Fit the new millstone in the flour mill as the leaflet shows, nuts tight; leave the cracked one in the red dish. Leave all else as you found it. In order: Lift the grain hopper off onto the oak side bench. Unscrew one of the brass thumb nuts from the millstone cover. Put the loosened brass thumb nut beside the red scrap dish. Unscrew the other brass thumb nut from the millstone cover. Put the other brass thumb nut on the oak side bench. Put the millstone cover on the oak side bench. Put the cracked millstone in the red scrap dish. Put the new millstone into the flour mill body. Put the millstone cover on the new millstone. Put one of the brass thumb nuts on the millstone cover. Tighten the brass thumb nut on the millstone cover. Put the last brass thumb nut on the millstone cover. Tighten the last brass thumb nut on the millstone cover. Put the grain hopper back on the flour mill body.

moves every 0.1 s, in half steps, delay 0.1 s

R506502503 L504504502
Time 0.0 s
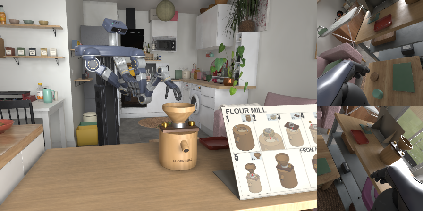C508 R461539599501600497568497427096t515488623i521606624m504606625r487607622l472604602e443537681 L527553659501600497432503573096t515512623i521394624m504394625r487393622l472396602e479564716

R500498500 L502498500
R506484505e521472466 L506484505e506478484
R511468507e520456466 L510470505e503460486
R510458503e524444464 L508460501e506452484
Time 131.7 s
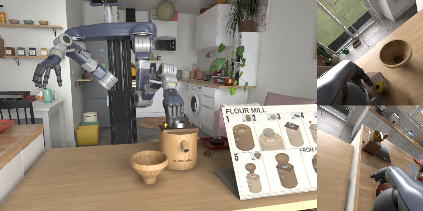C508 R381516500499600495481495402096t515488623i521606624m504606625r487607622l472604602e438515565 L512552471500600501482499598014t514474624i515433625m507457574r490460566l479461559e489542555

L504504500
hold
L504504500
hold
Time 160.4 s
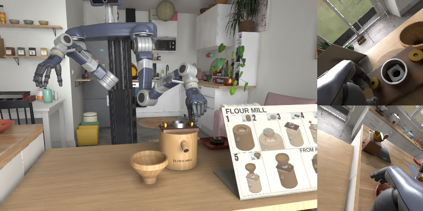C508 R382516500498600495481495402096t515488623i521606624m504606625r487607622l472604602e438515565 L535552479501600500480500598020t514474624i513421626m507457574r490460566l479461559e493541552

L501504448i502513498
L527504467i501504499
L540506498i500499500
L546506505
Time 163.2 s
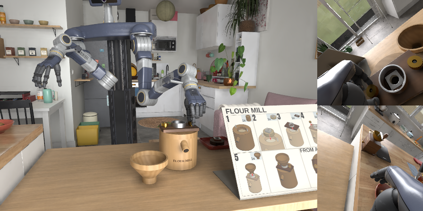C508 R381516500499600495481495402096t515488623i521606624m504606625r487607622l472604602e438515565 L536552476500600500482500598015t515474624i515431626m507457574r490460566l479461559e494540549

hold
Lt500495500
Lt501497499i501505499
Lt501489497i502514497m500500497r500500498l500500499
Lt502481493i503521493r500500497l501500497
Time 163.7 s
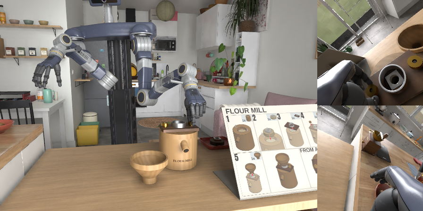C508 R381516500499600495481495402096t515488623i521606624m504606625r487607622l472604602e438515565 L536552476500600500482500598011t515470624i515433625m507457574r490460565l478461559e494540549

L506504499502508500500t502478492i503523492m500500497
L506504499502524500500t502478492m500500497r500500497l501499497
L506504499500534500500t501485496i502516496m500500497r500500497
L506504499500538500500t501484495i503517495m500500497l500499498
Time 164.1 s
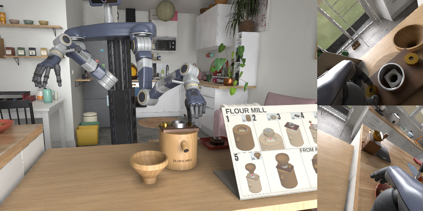C508 R381516500499600495481495402096t515488623i521606624m504606625r487607622l472604602e438515565 L536552476500600500497500600009t516470624i515434625m507457570r490460561l479460555e496539547

L504504498502538500500m500500497r500500497l500500498
L504504496502538500500t499483494i503519494m500500497l500500498
L504504496500530500500t498481494i504521493m500500497r500499497l500499498
Lt497479493i504522492m500500497l500499498
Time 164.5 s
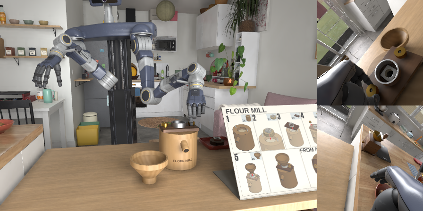C508 R381516500499600495481495402096t515488623i521606624m504606625r487607622l472604602e438515565 L536552476501600500523499597009t519469624i515434625m507457566r490459558l479460553e501537543

L506504499502504502500
Lm500499498r499499499l500499499
hold
Lt498489497i502511497
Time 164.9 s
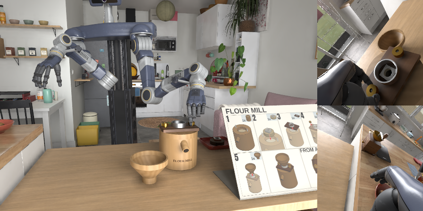C508 R381516500499600495481495402096t515488623i521606624m504606625r487607622l472604602e438515565 L536552476500600501524499597010t519470624i515433626m507456563r490459557l478459551e501537542

Lt500499500i500500501m500501501r501501500l500501500
Lt500501500i500499500
Lt500503500i500498500
Lt499504499i500497499
Lt498509500i500492500m500500503r500501502l501500501
Lt497508500i500494500m500500506r500501504l501501503
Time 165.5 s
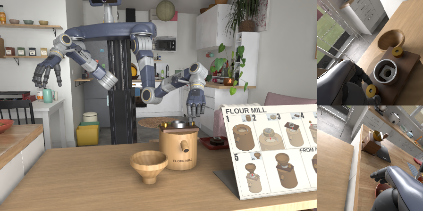C508 R381516500499600495481495402096t515488623i521606624m504606625r487607622l472604602e438515565 L536552476500600501525499597017t519475624i515429625m507457565r491460557l478459551e501537542

Lm499500506r499500507
Lt498503500m499500506r499499505l500501506
Lm499500504
L504494498t499501500m500500502r500500502
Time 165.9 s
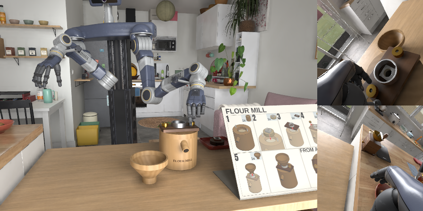C508 R381516500499600495481495402096t515488623i521606624m504606625r487607622l472604602e438515565 L536552476500600501525499597024t516481624i515425625m506457573r490459564l478461558e501537542

L504476498m500499502r500500502l500500502
L506464497i500501500
L506462497r500500501
L506472497
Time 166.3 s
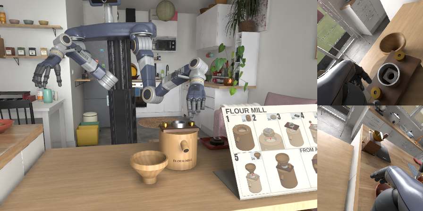C508 R381516500499600495481495402096t515488623i521606624m504606625r487607622l472604602e438515565 L536545476500600501525499597025t515481624i515425625m506456574r490459565l478461559e503535539

L506490499
hold
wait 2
Lt499503501i501496501m500500504
Lt499513502i501485502m499495523
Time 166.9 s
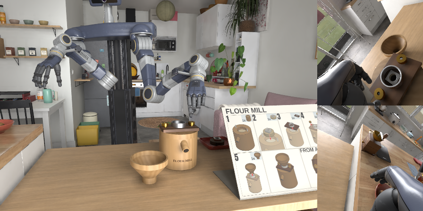C508 R381516500499600495481495402096t515488623i521606624m504606625r487607622l472604602e438515565 L536543476500600501525499597026t515482624i515424626m506456575r490460566l478461559e503535539

Lt500523501i503479501m498472544
Lt500526498i506477498m499448544
Lt500518497i506484497m500446526
Li506491498m502466506
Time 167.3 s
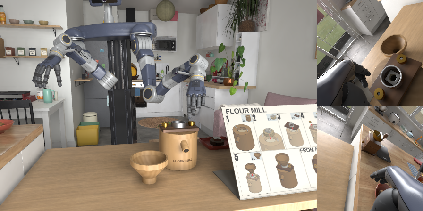C508 R381516500499600495481495402096t515488623i521606624m504606625r487607622l472604602e438515565 L536543476500600501525499597095t515510624i521396625m505403626r490460566l478461559e503535539

Lm502484500
hold
L502502496t500496501i500504501m500505500
L489502493498496500500t500489501i500512500m500511499
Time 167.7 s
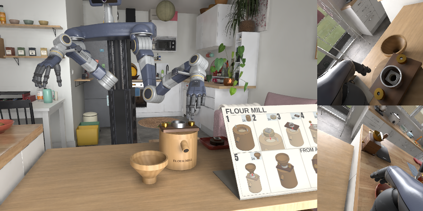C508 R381516500499600495481495402096t515488623i521606624m504606625r487607622l472604602e438515565 L535543475500600501524499597095t515509624i524400626m506398626r490460566l478461559e503535539

L471502487496492500500t500486501i500510500m500511500
L448500481494486497500t500488500i500507499m500512500
L428500475492480497500t500489500i500509499m500512500
L418502472490476499500t500488500i500511500m500512500
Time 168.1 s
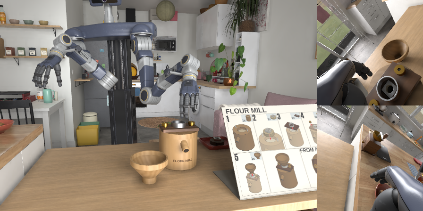C508 R381516500499600495481495402096t515488623i521606624m504606625r487607622l472604602e438515565 L524542472502600496514504599068t515495624i524411626m506412625r490460566l478461559e496538544

L419506470488472499500t500488500i500511500m500512500
L425514468488470499500t500489500i500512500m500512500
L429520469486470499500t500491500i500512500m500512500
L431528467486470499500t500491500i500511500m500505500
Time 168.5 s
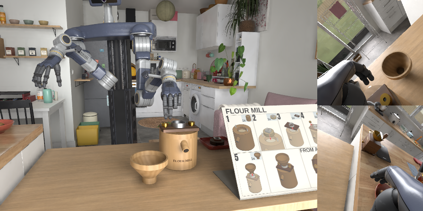C508 R381516500499600495481495402096t515488623i521606624m504606625r487607622l472604602e438515565 L506544465504599487492513599039t515481625i524426626m506427625r490460566l478461559e488542555

L435536465488470499500t500497500i500506500m500505500
L437548464488470499500t500497500
L440556462486470499500i500502500m500502500
L445564464488474499500t501490498i499505499m500504499r500500499l501500499
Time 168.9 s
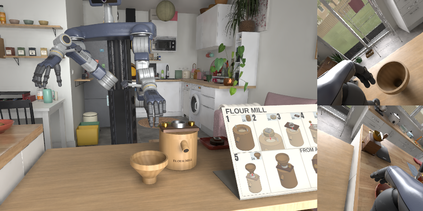C508 R381516500499600495481495402096t515488623i521606624m504606625r487607622l472604602e438515565 L492553457509597479469523592029t515476625i524433626m506432625r490460566l478461559e486543562

L455566469490480499500t501496499i500502499m500502499r500500501l501500500
L474556479494486499500t500499500i500498500m501500500
L489542491496490500500t500503501m500498501r500500501
L500526496
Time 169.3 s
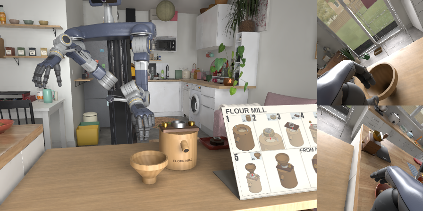C508 R381516500499600495481495402096t515488623i521606624m504606625r487607622l472604602e438515565 L484564452513596474459529586024t515473624i523433625m507433625r490460566l479461559e486543563

hold
L504506500
hold
hold
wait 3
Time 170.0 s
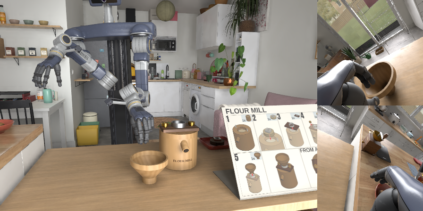C508 R381516500499600495481495402096t515488623i521606624m504606625r487607622l472604602e438515565 L484565452513596474458529586026t515473624i523432625m506432626r490460566l479461559e486543563

L502504498
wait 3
L505522494t500494500i500505500m500506500
L507540491
L507544489i500505500m500506500
